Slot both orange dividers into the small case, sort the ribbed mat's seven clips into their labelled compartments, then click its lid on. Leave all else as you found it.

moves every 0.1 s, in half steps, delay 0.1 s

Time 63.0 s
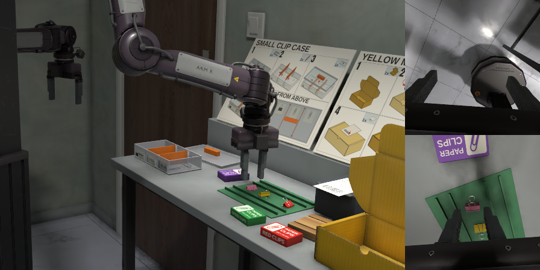C514 R532610583500600500594500535034e461528546 L382588704500600500587500450110e349532620

hold
hold
hold
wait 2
R498496501
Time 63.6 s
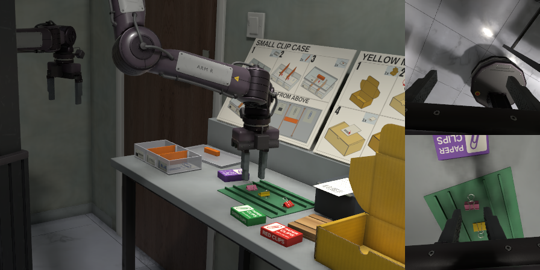C514 R532609582500600500593500536034e462528545 L382588704500600500587500450110e349532620

hold
hold
hold
R496512500
R492526502
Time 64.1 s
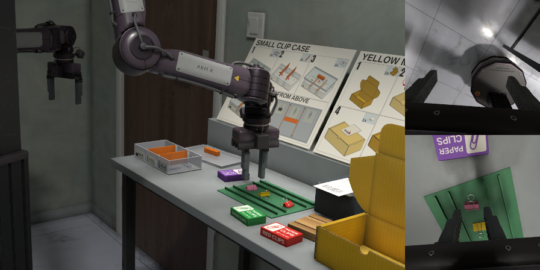C514 R532610583500600500593500536034e462528545 L382588704500600500587500450110e349532620

R496528500
R497522499500502500500
R497512499
hold
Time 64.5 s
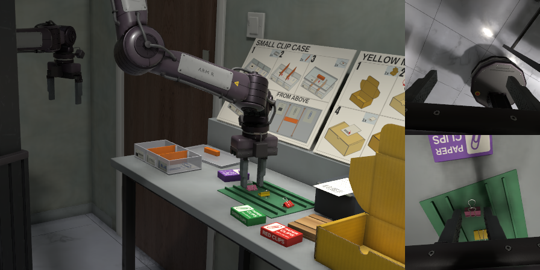C514 R532615583500600500594500535034e463527544 L382588704500600500587500450110e349532620

hold
R497500499500500500480
hold
hold
hold
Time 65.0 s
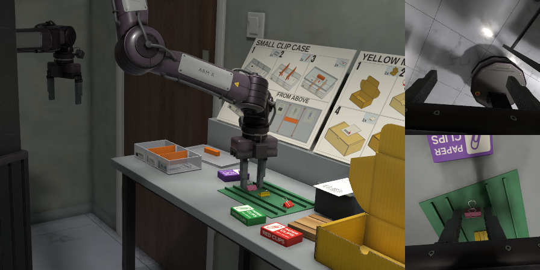C514 R532615583500600500594500535034e464527544 L382588704500600500587500450110e349532620

hold
hold
hold
hold
R498470501
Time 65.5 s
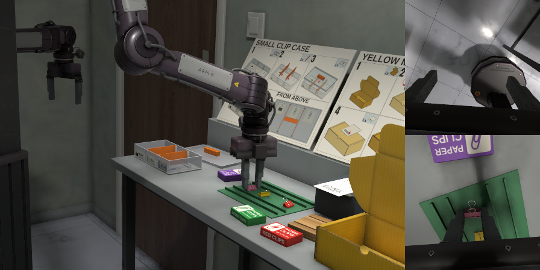C514 R532615583500600500594500535025e463527544 L382588704500600500587500450110e349532620

R496440502
R483434511500506500500
R465442524500516500500
R445464542500526500500
